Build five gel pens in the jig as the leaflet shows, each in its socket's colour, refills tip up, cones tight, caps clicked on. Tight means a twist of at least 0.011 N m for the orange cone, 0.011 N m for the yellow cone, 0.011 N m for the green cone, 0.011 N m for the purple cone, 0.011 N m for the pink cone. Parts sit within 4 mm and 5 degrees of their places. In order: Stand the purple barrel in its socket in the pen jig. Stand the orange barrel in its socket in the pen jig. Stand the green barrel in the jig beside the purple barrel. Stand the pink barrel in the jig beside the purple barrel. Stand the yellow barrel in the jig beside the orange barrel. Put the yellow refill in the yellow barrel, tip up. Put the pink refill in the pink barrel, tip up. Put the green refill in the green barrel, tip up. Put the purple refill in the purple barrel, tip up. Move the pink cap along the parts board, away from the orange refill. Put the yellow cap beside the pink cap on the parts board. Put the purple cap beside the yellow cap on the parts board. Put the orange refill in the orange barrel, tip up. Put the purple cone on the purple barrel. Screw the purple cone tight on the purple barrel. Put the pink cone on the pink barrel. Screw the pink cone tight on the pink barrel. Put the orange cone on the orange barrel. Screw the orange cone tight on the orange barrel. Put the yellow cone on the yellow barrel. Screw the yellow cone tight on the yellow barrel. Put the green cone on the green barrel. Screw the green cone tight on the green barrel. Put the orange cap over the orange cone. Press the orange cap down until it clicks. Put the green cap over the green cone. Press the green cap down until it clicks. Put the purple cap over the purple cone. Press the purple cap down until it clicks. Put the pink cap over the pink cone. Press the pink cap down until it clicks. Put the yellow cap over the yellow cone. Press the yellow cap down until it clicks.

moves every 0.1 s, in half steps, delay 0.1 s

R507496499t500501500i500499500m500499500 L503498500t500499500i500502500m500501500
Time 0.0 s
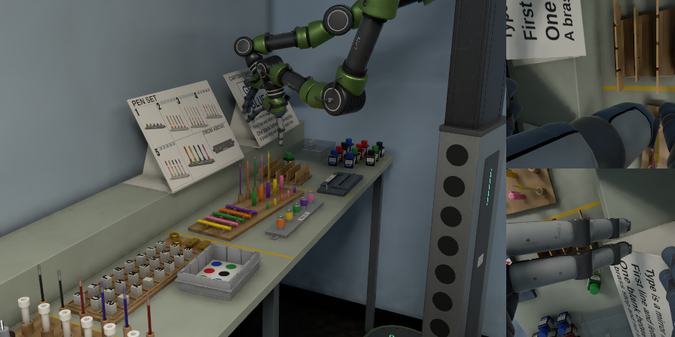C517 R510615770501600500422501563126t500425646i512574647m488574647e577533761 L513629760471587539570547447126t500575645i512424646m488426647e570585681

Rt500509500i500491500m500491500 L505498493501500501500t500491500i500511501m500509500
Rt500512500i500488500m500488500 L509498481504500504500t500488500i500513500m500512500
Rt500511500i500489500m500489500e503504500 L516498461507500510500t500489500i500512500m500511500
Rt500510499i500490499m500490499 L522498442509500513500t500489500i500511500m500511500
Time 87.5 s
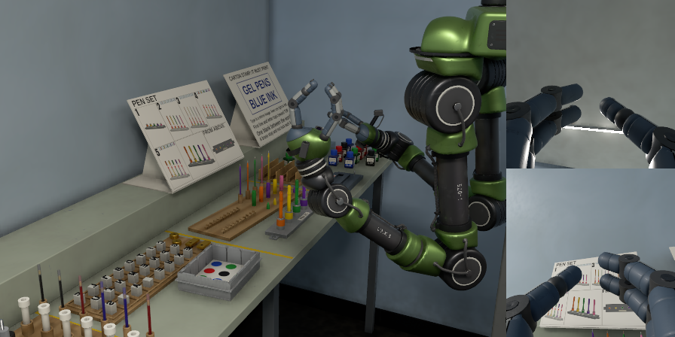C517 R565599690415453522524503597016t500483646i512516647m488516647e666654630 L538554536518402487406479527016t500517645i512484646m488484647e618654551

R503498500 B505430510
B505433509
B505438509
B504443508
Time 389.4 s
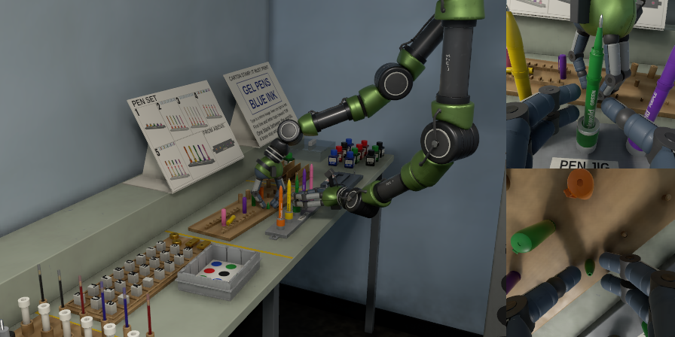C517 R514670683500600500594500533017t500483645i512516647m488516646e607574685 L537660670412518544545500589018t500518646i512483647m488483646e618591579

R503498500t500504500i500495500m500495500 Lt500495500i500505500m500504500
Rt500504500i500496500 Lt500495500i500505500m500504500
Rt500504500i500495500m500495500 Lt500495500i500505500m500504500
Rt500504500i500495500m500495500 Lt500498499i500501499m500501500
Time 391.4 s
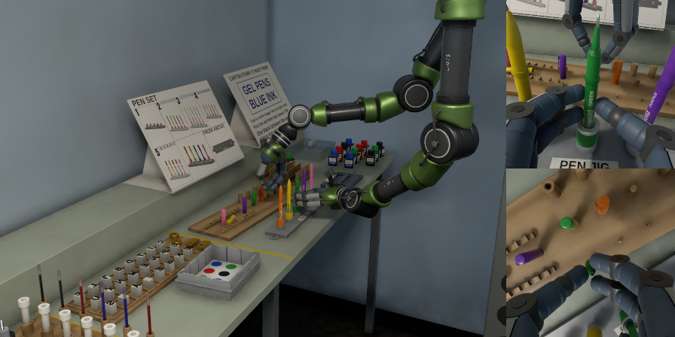C517 R514654683481596520580503560001t500490645i512508647m488507646e624583683 L537660670412518544545500589007t500512645i512488646m488487646e618591579

R509440495593398534500
R507442496596398531500
R507446499598400527500
R507446499599400526500
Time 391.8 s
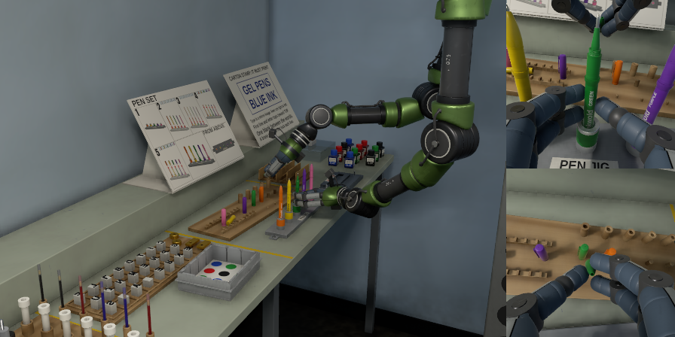C517 R515643683443570543535473590001t500490645i512508647m488507646e638588681 L537660670412518544545500589007t500512645i512488646m488487646e618591579

R508446500601402524500
R510446502602402523500
R511446500602404520500
R511446500604404519500
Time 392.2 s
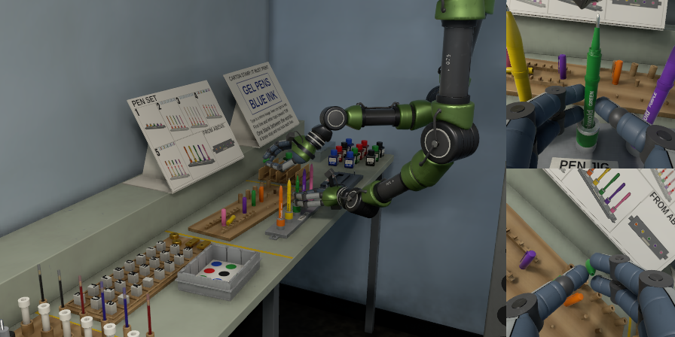C517 R515633683412536532494426567001t500490645i512508647m488507646e649591682 L537660670412518544545500589007t500512645i512488646m488487646e617591579

R514446498605406517500
R517448495607406516500
R523452493607406513500
R527454488607406513500
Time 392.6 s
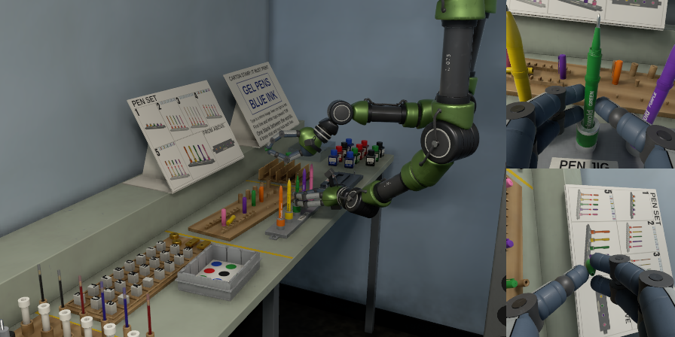C517 R517624682402518494482402505001t500490645i512508647m488507646e655591683 L537660670412518544545500589007t500512645i512488646m488487646e617591579

R532460484607406510500
R538468479607406507500
R541476476607406505500
R542486475606406503500
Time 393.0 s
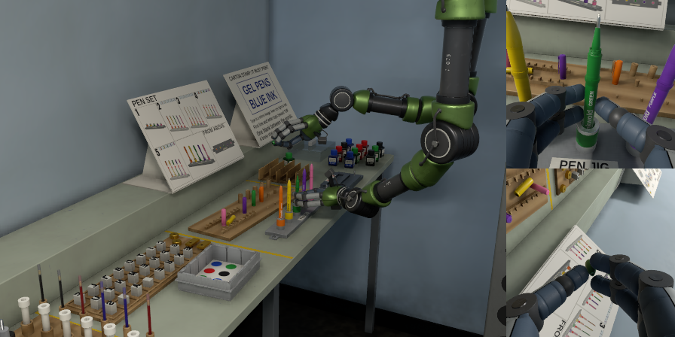C517 R522617679415528456504419442001t500490645i512508647m488507646e656591684 L537660670412518544545500589007t500512645i512488646m488487646e617591579

R542496472606404500500
R541506471603402497500
R537518472602400493500
R532530473601400489500
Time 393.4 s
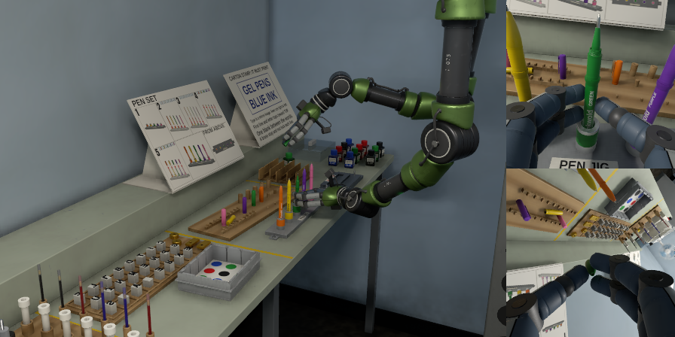C517 R529616674445561443546465418001t500490645i512508647m488507646e653591684 L537660670412518544545500589007t500512645i512488646m488487646e617591579

R525542477598398486500
R519550480597398482500
R511554485589402478500
R506556489577412478500
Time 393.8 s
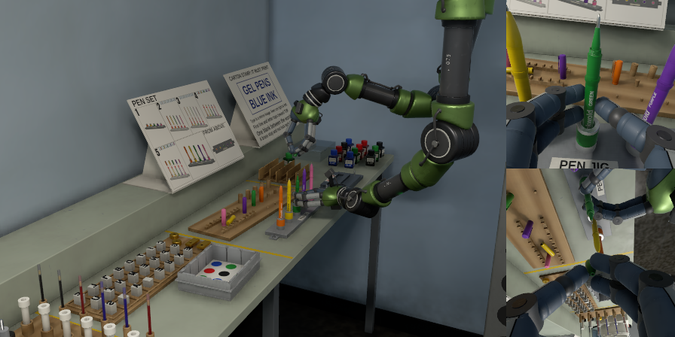C517 R534624670479592466586500449001t500490645i512508647m488507646e646590683 L537660670412518544545500589007t500512645i512488646m488487646e617591579

R505554493556436481500
R504548496535460487500
R503530497516480494500
R503514500
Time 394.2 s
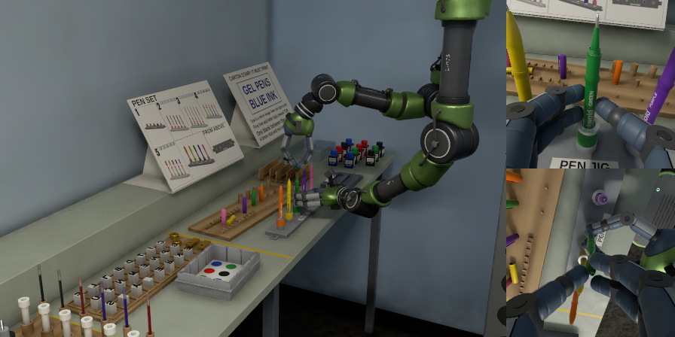C517 R535633670499600498599501489001t500490645i512508647m488507646e639589680 L537660670412518544545500589007t500512645i512488646m488487646e617591579

hold
hold
hold
R500510497t500503499i500495498m500499500 Lt500497499i500503500m500503499
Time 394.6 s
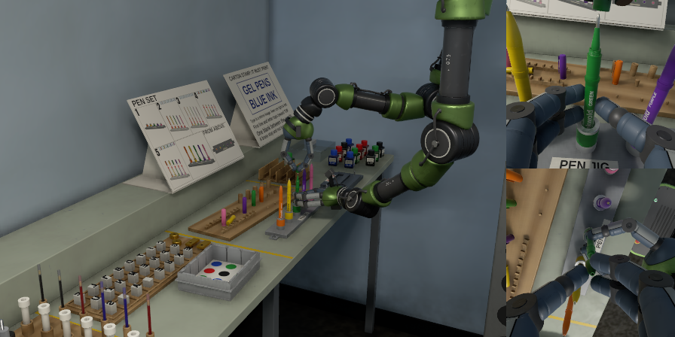C517 R535635670500600500600500493001t500490645i512508647m488507646e638588680 L537660670412518544545500589007t500512645i512488646m488487646e618591579

R502522496500502500500 Lt500496499m500504499
R502532496 Li500504499
R503534497
R501530499
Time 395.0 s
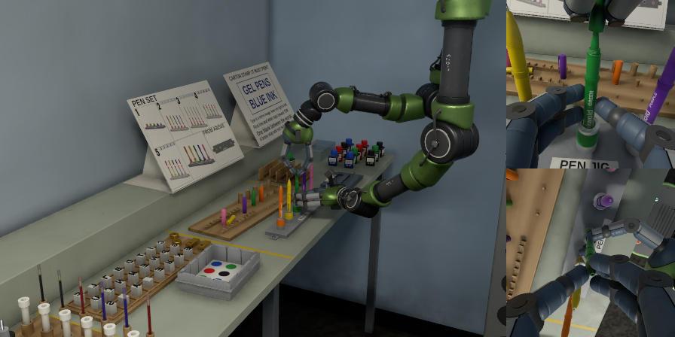C517 R535639669500600500600500492000t500490645i512508647m488506646e638588680 L537660670412518544545500589007t500512645i512488647m488488646e618591579

R501524499
hold
R503506500499506501500
R501504501499532501500
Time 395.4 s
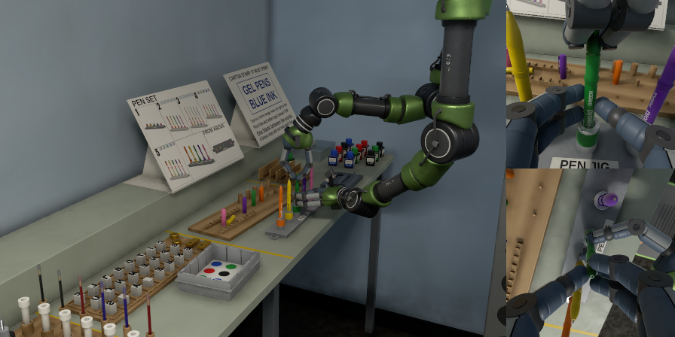C517 R535642669500600500600500492000t500490645i512507646m488506646e638588680 L537660670412518544545500589007t500512646i512488647m488488646e617591579

R499504501500564500500
R497502503500598500500
R496502504500624500500
R496502504500640500500t500504499m500499500
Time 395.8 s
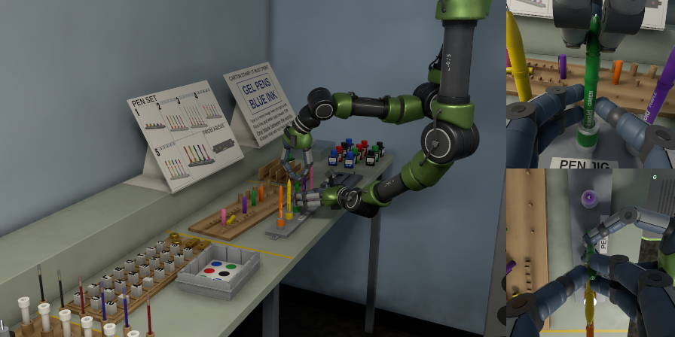C517 R535642669500600500590500456000t500490645i512507646m488506646e636588678 L537660670412518544545500589007t500511645i512488647m488488646e617591579

R497500506500646500500
R498500507496648498500
R500500508489646497500
R504500510477644499500
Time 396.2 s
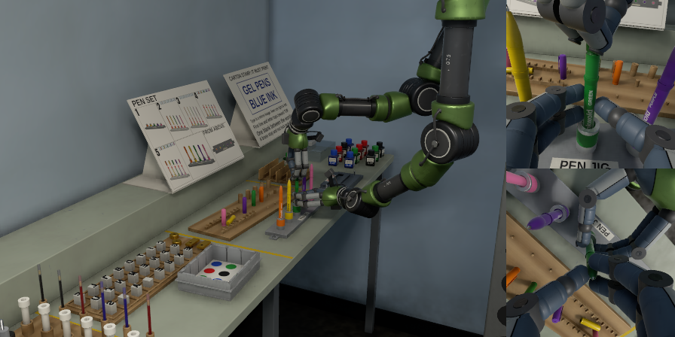C517 R534643670500600497528497404000t500491645i512507646m488505645e625584674 L537660670412518544545500589007t500511646i512487647m488488646e617591580

R507502513466642504500
R511502512458640514500
R515502511458638522500
R518504508463638528500
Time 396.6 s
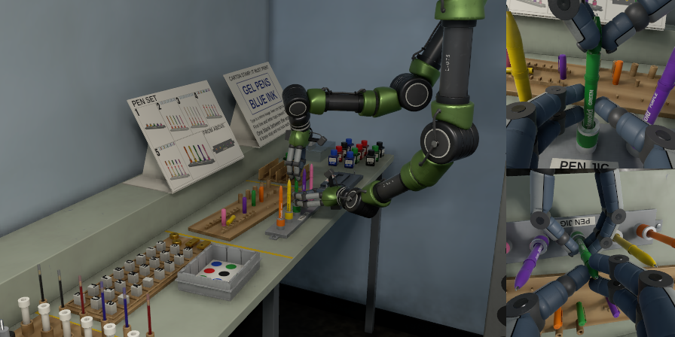C517 R535643671486597482450478416000t500491645i512507647m488505645e619581677 L537660670412518544545500589007t500512646i512487647m488488646e617591580

R518504502473640530500
R516504496485642522500
R513502493493644510500
R507500490496644493500
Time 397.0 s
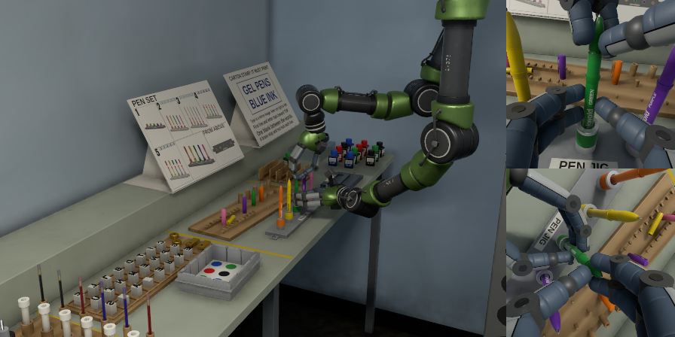C517 R536643672460591488414459471000t500492645i512508647m488505645e629586680 L537660670412518544545500589007t500512646i512487647m488488646e617591579

R505498490493644477500
R500498492483642467500
R497498494473638462500
R499498499463638466500
